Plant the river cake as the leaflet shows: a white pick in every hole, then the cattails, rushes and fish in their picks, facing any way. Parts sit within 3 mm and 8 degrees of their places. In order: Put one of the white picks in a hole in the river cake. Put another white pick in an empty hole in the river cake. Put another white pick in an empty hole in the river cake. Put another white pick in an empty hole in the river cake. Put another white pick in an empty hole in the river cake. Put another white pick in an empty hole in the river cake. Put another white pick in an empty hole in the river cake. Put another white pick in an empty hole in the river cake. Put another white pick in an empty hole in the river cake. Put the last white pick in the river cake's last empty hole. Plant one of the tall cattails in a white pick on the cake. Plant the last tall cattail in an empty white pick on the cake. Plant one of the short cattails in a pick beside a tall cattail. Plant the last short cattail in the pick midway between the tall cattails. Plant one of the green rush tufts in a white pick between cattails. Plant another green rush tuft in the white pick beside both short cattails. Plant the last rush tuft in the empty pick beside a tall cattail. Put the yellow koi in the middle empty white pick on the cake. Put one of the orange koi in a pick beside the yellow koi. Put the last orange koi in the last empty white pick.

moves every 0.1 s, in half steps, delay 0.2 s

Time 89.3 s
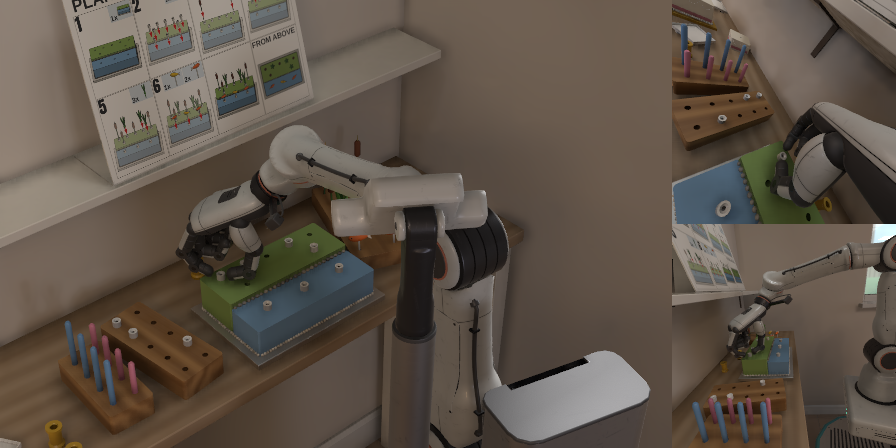C535 R445801633496600501402496520009t524545655i525589656m509561604r486558590l470555583e537721545

R468480475503494500500r500499502
R446490462503490500500
R426500458506486500500
R417510458507480499500
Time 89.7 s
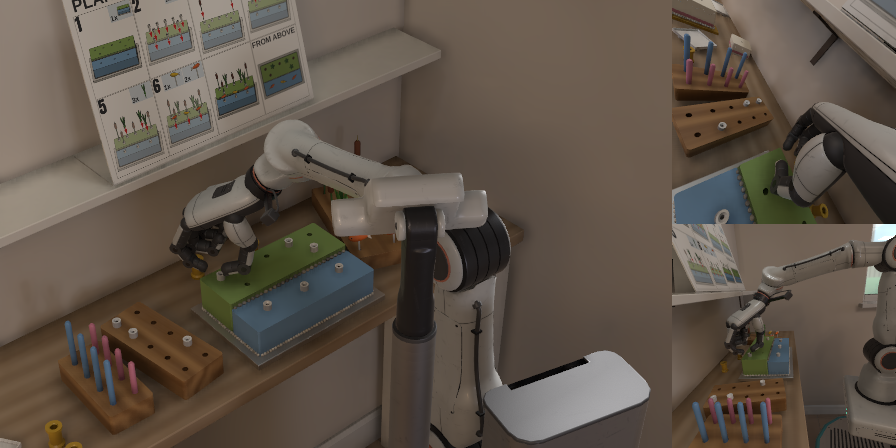C535 R441797630496600502402495518010t524544655i525589656m509562605r486557593l470555584e537721545

R412516460507478499500
R412520465508480501500
R412522468507482502500
R419524470505486503500
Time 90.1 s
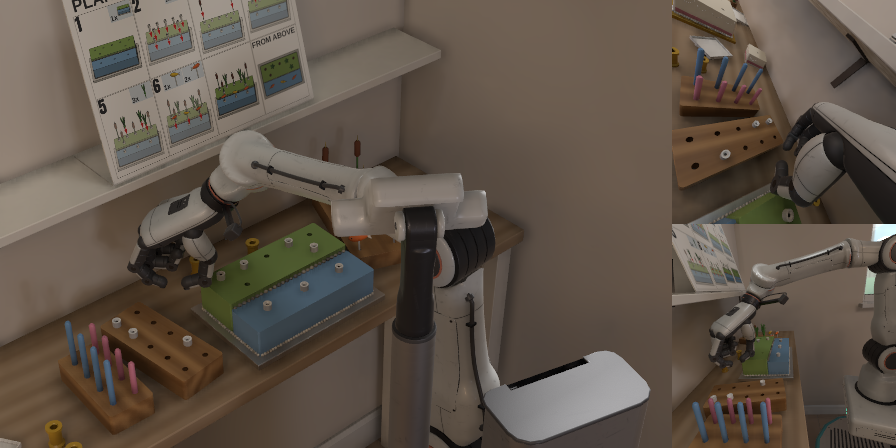C535 R424799621497600506400497505009t524545655i525589656m509562605r486557594l470555584e532722549

R434522478503492503500
R452518484
R467514489
R481508493
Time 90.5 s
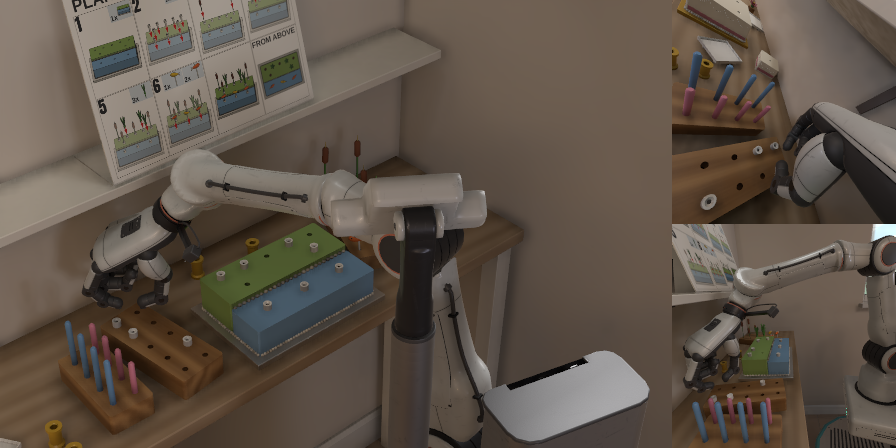C535 R406804615497599510400498494009t524545655i525589656m509562605r486557594l470555584e522724554

hold
hold
hold
hold
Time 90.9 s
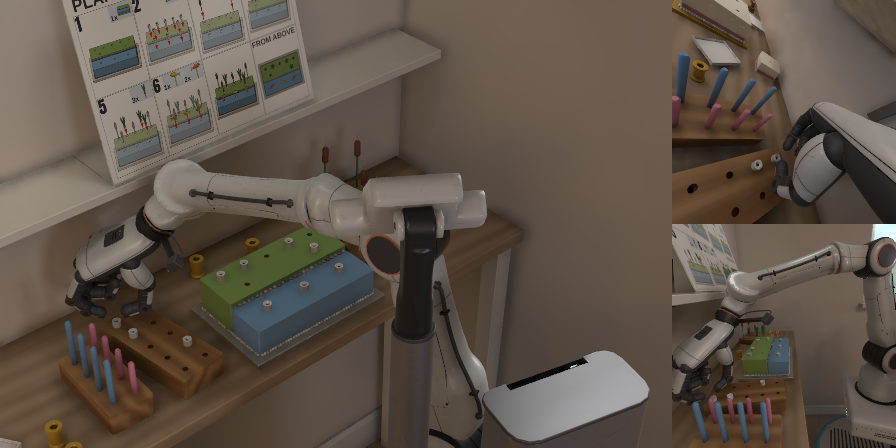C535 R400807613496599510400497494009t524545655i525589656m509562605r486557594l470555584e519725555

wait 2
R503498500
hold
R503498500
hold
R503498500
R504500499
R505510496
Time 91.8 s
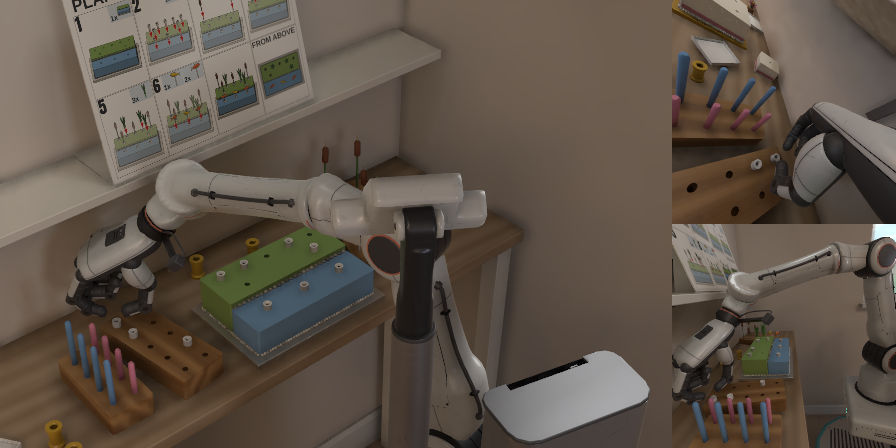C535 R401807614496599510400496494009t524545655i525589656m509562605r486557594l470555584e519725555

R505520490501500502500
R503522492
R503514497
hold
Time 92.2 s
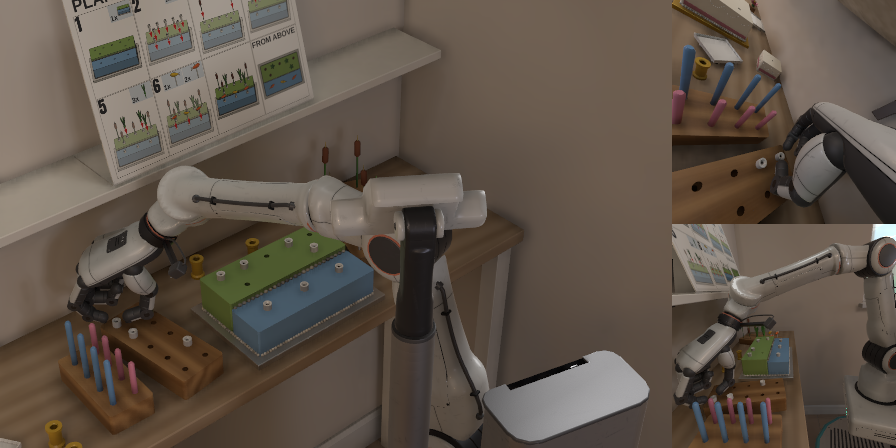C535 R401810613495599510400496494009t524545655i525589656m509562605r486557594l470555584e519725555

R503502500
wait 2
Rt500504500i500495500
R503500500
Rt500504500
Rt500503500i500495500
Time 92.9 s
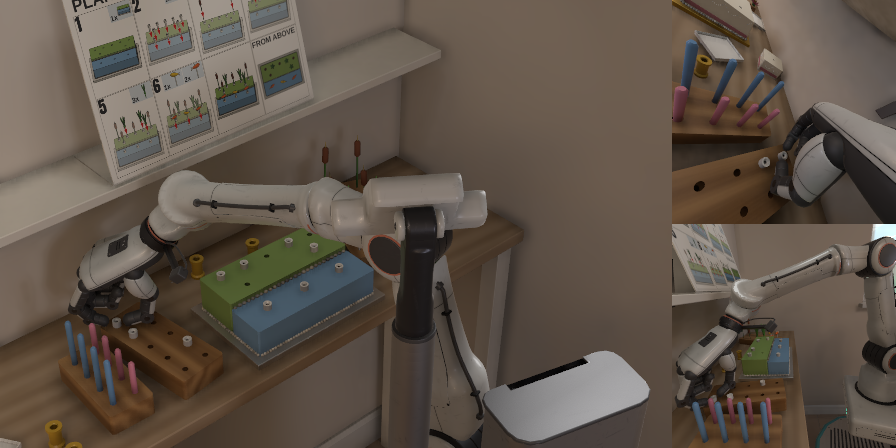C535 R401811613495599511400495494008t524545654i525588656m509562605r486557594l470555584e519725555

Rt500503500
Rt500503500i500496500
Rt500500499i500499499m500500499r500500499
Rt501503498i501496498m500500496r500500496l500501497
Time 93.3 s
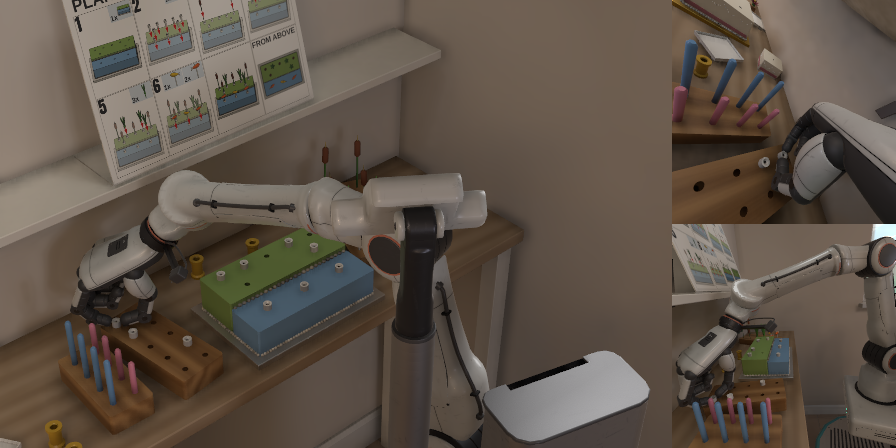C535 R401811613495599511400495494002t524549655i525583656m509562605r486557594l470555584e519725555

Rt501506497i501494497m500500495l501501496
Rt501506497m500500495r500500496
Rt501507498i501494498m500500495r500500496l501501496
R503492500m500500496r500500496
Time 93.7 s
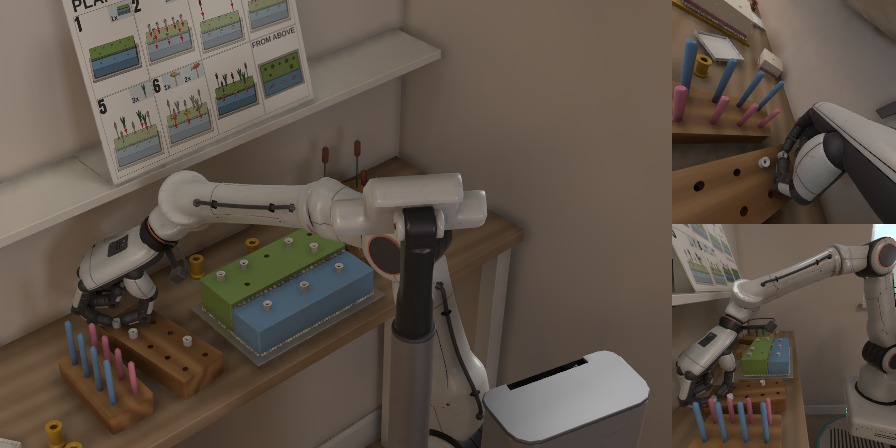C535 R401811613495599511400496494001t524550654i526582656m509562602r486557591l470556582e519725555

R503480500t501506498m500500496r500501496l500501497
R502462499m500500496r499501496l500501497
R502444499t500503499i500497499m500500496r499501496l500501497
R514444501t500502499m500501496l500501497
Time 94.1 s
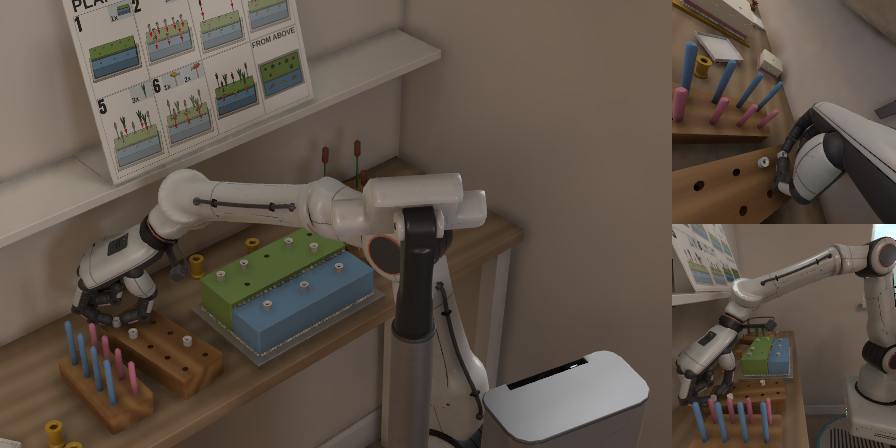C535 R401810613495599510400496494000t524551654i526582656m509562596r487557586l470557577e520725555

R536456505500498500500r500502498
R560466509500496500500t501503499m500501499
R577468513499494498500m500501501
R589466518499494498500t501504498i501496498m500501500r499502499
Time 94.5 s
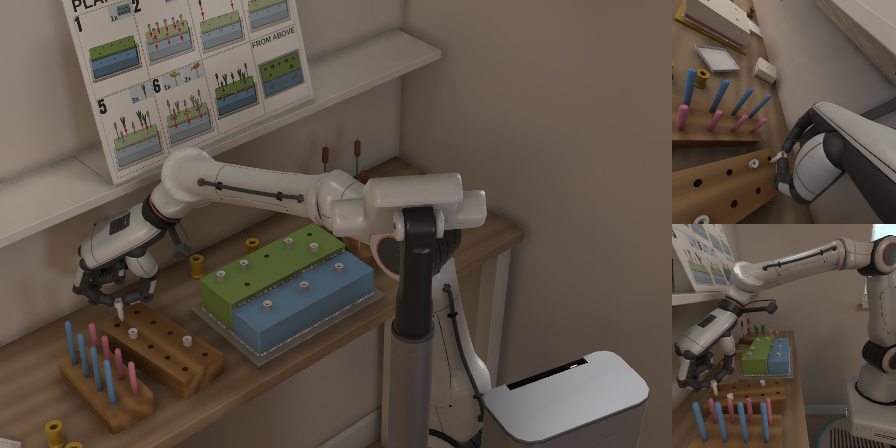C535 R404799613495599511400495494001t524550654i526582656m509563591r486558582l469558574e523724553

R594470520499492498500t501505498i501495498m500501499
R593474522499492498500t501506498r499501498l500501499
R597478527499492498500i501494497m500500498r500501498
R597482530497492497500t501507497i501493497
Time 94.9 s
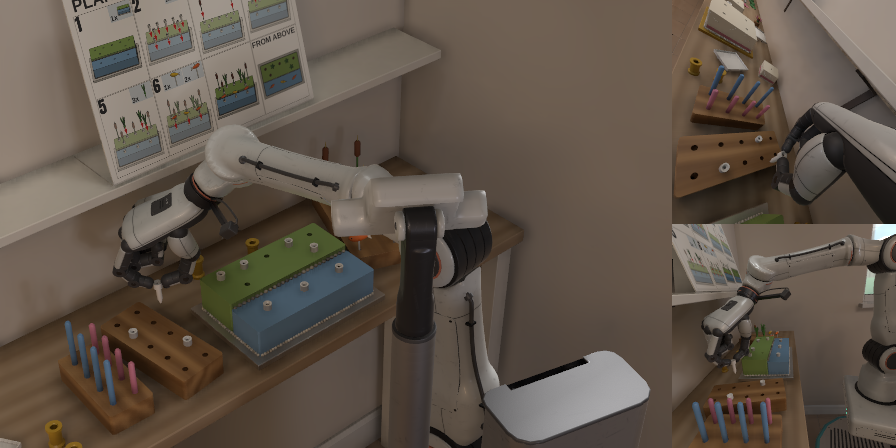C535 R422792617494599511401495489001t524550654i526582656m509564591r486560581l469559574e533722547

R594490532497492497500
R583498532499494496500t501507497
R572504528499496496500
R555508524
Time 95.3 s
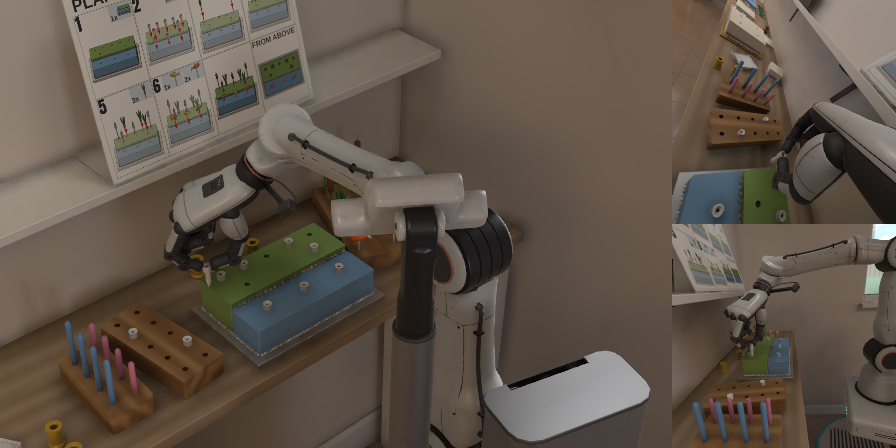C535 R442789623493599510402494483000t525551654i526581656m509564589r486561580l469560572e538721543

R538510517
R522508510
Rt501506498i501494497
R503500500t501504499i501496498
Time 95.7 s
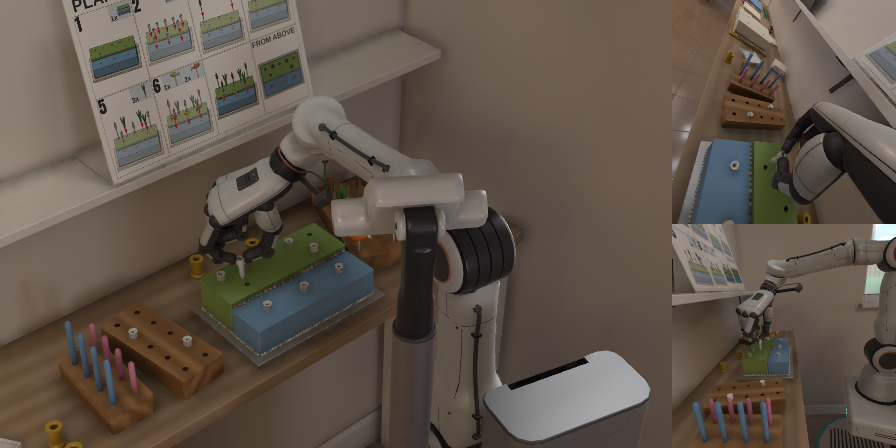C535 R454790628493599510402495481000t524551654i526581656m509564589r486561580l469560572e539721543

R502500499t501503499i501497498m500500501r500500501
Rm500500502l501499501
Ri500497499r500499502l501499502
Rt500503499m500499502
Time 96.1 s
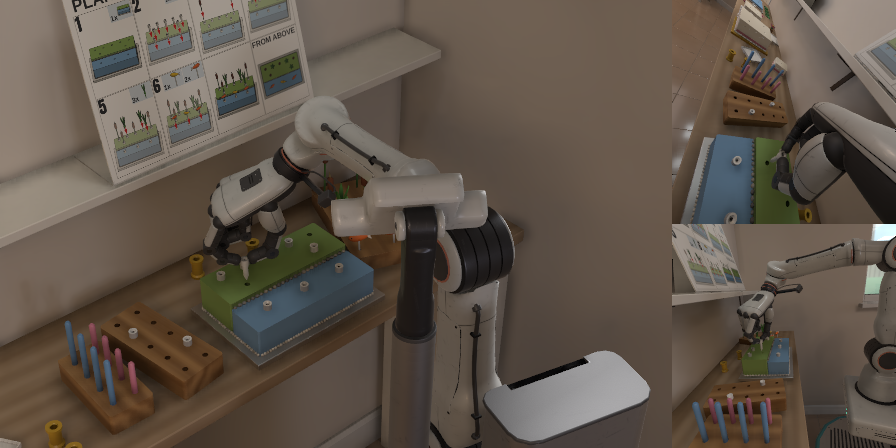C535 R456791629494599509402496481001t525550655i526581656m509564589r486561580l469560573e539721543

hold
R500500500
hold
hold
